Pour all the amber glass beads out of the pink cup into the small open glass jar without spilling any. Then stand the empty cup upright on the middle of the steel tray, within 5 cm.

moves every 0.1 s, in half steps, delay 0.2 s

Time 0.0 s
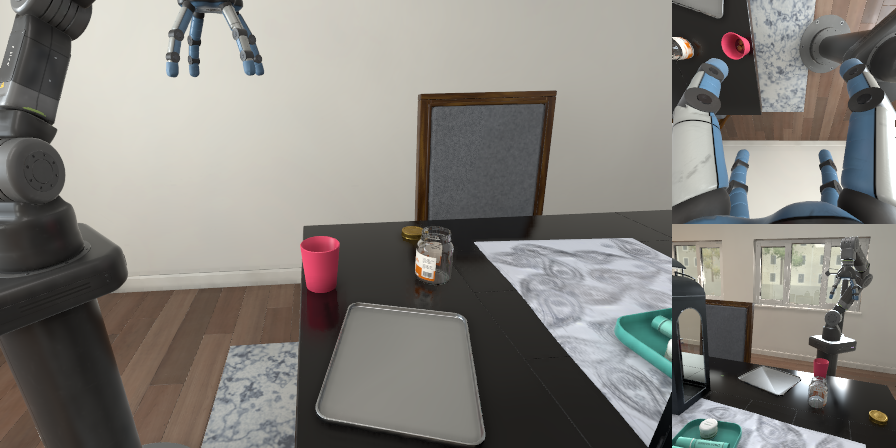C522 R451496427500600500425500566150t500414647i586500647m500586647r414500647e369466452

hold
R511504497497498496500t500506500i494500500m500494500r506500500
R527512492495496493500t500512500i489500500m500489500r511500500
R547526485490492485500t500511500i489500500m500489500r511500500
R564542478486490479500t500509499i490500499m500490499r510500499e517520527
R574558476485486474500t500506500i490500500m500490500r510500500e521530541
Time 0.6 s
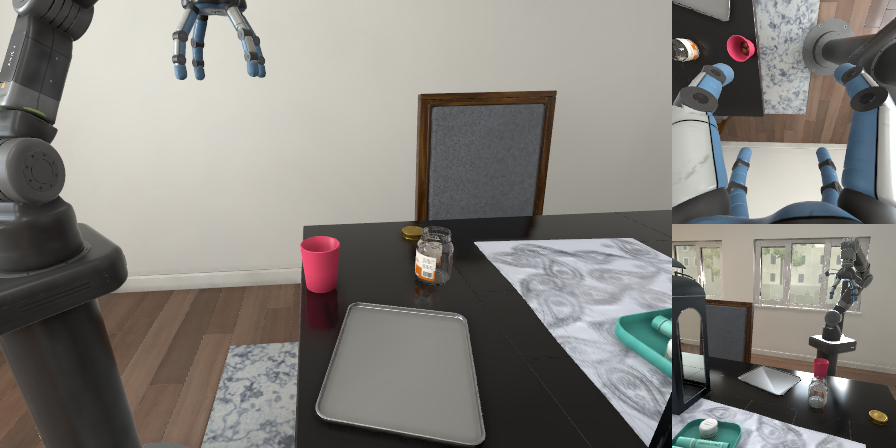C522 R454497426503600498424504565139t500423647i577500647m500577647r423500647e370466452

R581572476485486474500t500505500i496500500m500496500r504500500
R580582475483486473500t500504500
R575590475483486473500t500500501i492500501m500492501r508500501
R569594478483486473500t500498500i498500500m500498500r502500500
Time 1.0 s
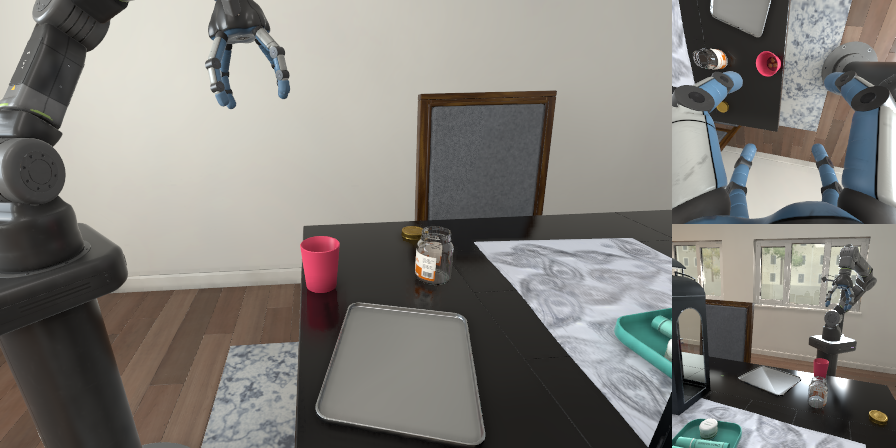C522 R471511420521597488421524556121t500432647i569500647m500569647r431500647e374471459

R563600480484486471500t500502500
R558604481484486471500t500508500i492500500m500492500r508500500
R552608485484486471500t500503499i501500499m500501499r499500499
R542606489483486473500t500504500i493500500m500493500r507500500
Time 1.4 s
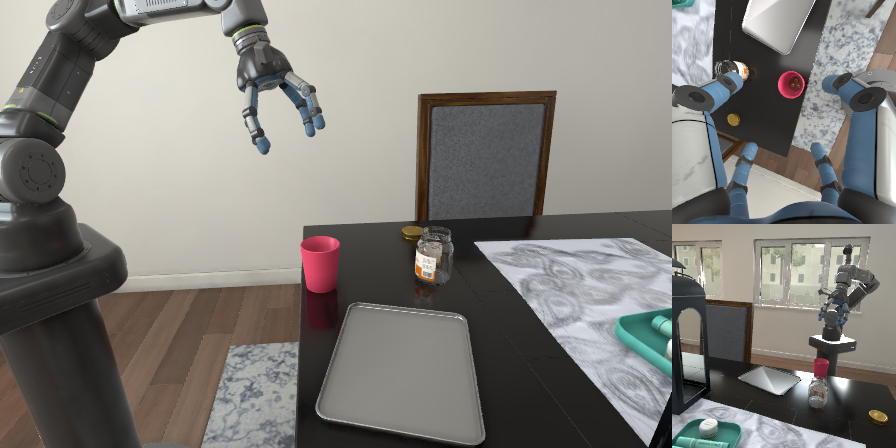C522 R482527416536592482421540547117t500432647i565500647m500565647r435500647e375475463

R530598491483486473500t500498499i505500499m500505499r495500499
R517580493486488476500t500498500
R506560497488492480500t500498500i505500500m500505500r495500500e488490493
R503536499493494487500e490490493
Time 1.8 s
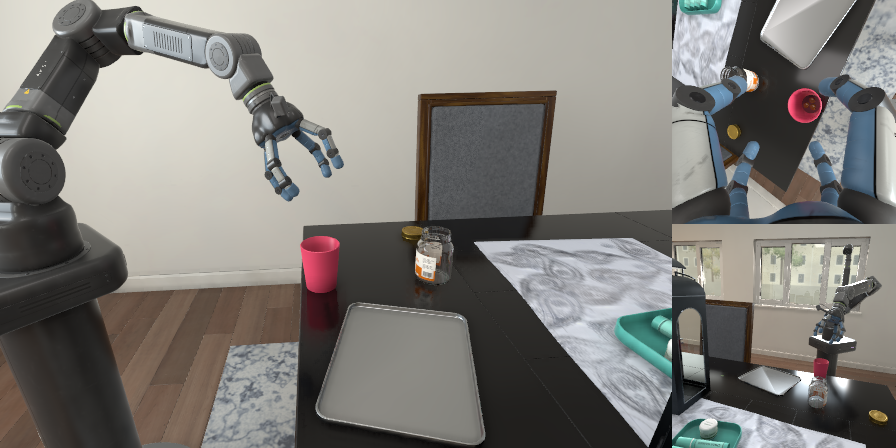C522 R490545413553582477426557535111t500436646i562500647m500562647r438500647e376478466

R500516500497498494500e494494494
hold
hold
R500504500
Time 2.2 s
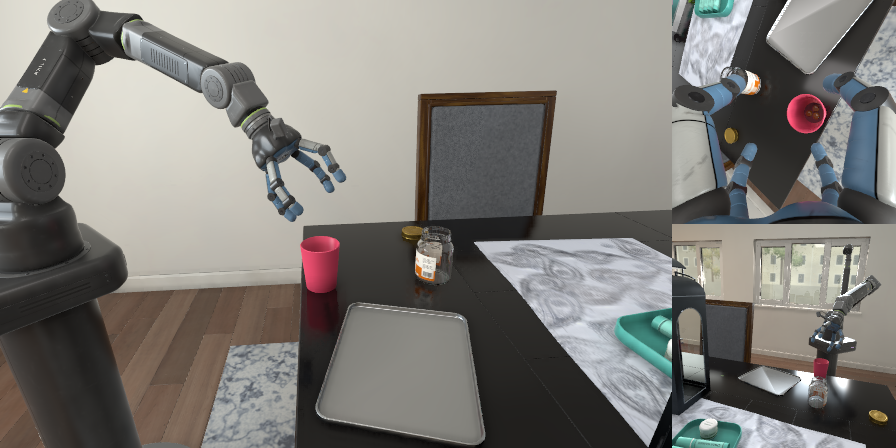C522 R491551413559577475429564530116t500434647i566500647m500566647r434500647e374476465

R498518499
R497536496
R497560496
R500576496
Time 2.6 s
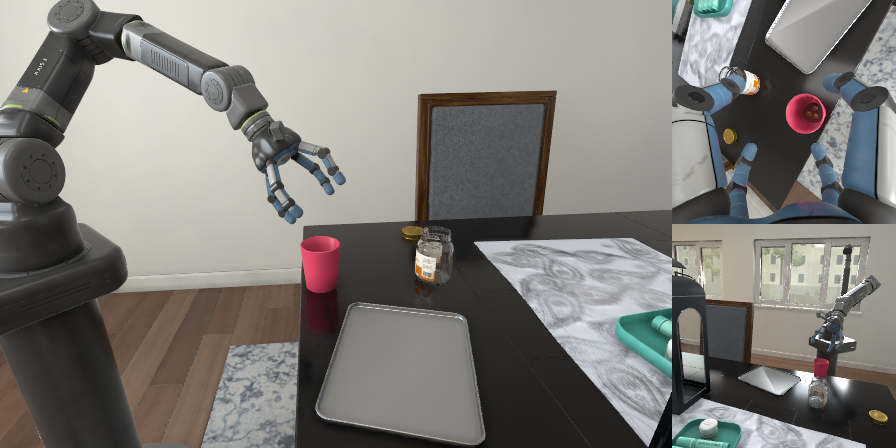C522 R491553413559577475429564530116t500434647i566500647m500566647r434500647e374476465

R502588496
R504588497501498498500
R502578496
R501564498
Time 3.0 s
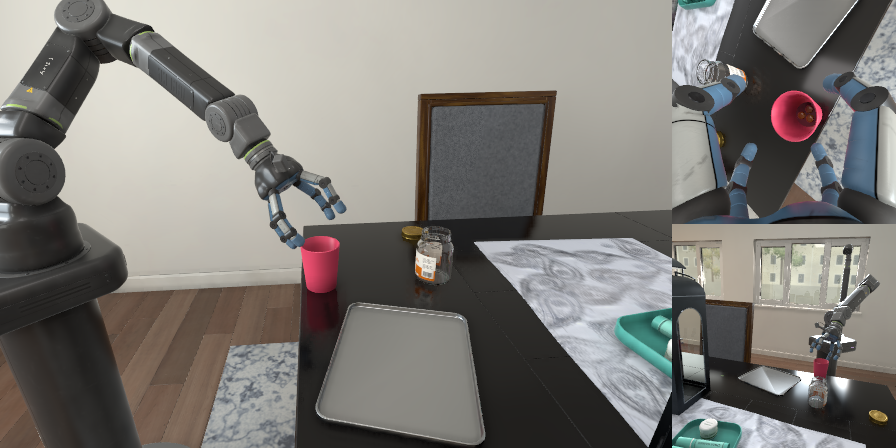C522 R491568412559577475429564530116t500434647i566500647m500566647r434500647e380476462

R503550499500500500500
R503540499
R503522499
R502510501
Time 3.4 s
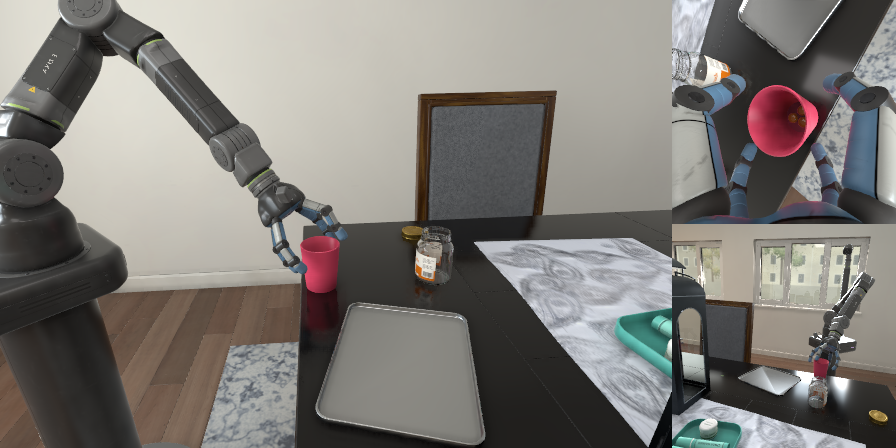C522 R491581412560576475430565530116t500434647i566500647m500566647r434500647e389473452

hold
R500500500
hold
Ri491500501r509500501
Ri489500501r511500501
Ri496500502r504500502
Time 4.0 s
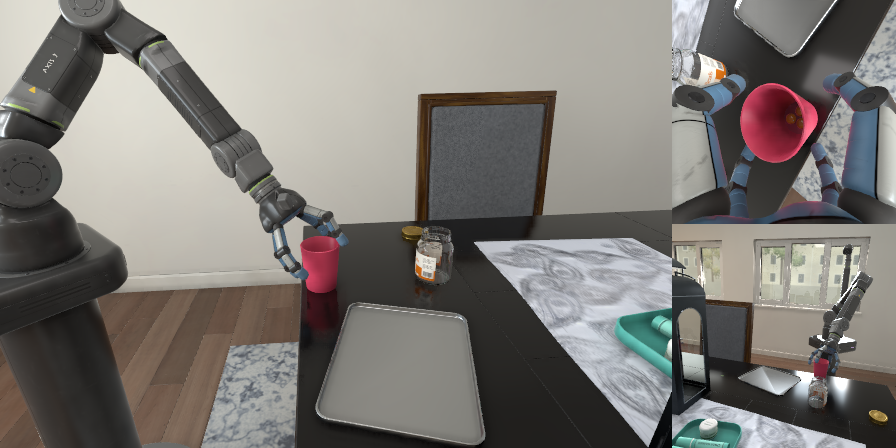C522 R491582412560576475430565530116t500434647i566500647m500566647r434500647e390472451

Ri496500502r504500502
Ri496500502r504500502
Ri496500502r504500502
Ri496500502r504500502
